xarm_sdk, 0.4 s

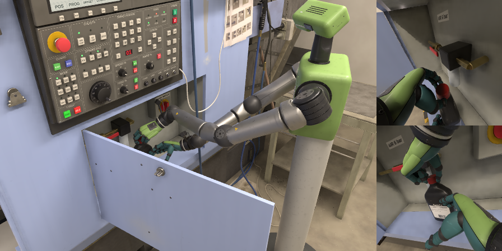R 702 163 137, 44 69 -58, 88 -47 11, 96, tips 15 -12 123, 21 106 124, 4 106 125, -13 107 122, -28 104 102. L 795 151 219, 46 -8 -88, -47 -87 -17, 31, tips 15 -24 124, 25 -72 125, 7 -68 124, -9 -40 60, -21 -40 54. Camera 99 1254 1069, 32 -80 -51, -93 -36 -1
right.set_servo_cartesian([702.5, 162.5, 136.5, 169.3, -53.8, 70.5])
right.set_gripper_position(850)
right.move_thumb(15.0, -12.1, 123.1)
right.move_index(21.0, 105.6, 124.2)
right.move_middle(3.9, 106.3, 125.4)
right.move_ring(-12.5, 106.7, 121.6)
right.move_little(-28.1, 104.4, 102.2)
left.set_servo_cartesian([795.3, 150.7, 219.1, -169.2, -26.0, -33.1])
left.set_gripper_position(273)
left.move_thumb(15.1, -24.1, 124.0)
left.move_index(24.8, -71.9, 125.3)
left.move_middle(6.7, -68.1, 124.3)
left.move_ring(-9.5, -39.9, 59.9)
left.move_little(-20.8, -39.5, 54.2)

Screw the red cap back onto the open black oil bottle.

right.set_servo_cartesian([702.5, 162.6, 136.5, 169.3, -53.8, 70.5])
right.move_thumb(14.9, -12.0, 123.1)
right.move_index(21.1, 105.6, 124.3)
right.move_middle(3.9, 106.2, 125.5)
right.move_ring(-12.6, 106.7, 121.6)
left.set_servo_cartesian([795.1, 151.4, 214.9, -169.3, -26.0, -62.7])
left.set_gripper_position(142)
left.move_thumb(18.9, -61.7, 109.1)
left.move_index(21.6, -49.1, 118.3)
left.move_middle(5.8, -52.1, 118.0)
left.move_ring(-10.0, -40.5, 57.3)
left.move_little(-21.0, -40.7, 51.1)
